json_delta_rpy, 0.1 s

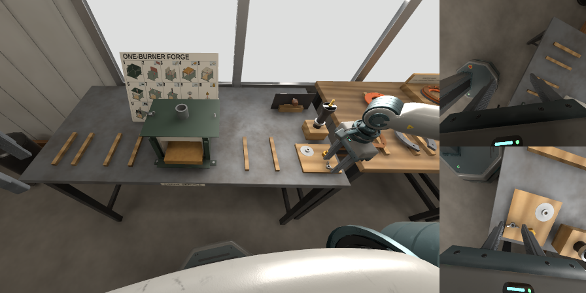R 380 -500 781, 0 0 -100, 100 -9 0, 49. L 413 413 987, 0 0 -100, 94 35 0, 96. Base. Camera 126 -14 1348, 59 -11 -80, -19 -98 0

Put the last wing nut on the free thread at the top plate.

{"right": {"position": {"x": 0.1, "y": 0.1, "z": -0.6}}}
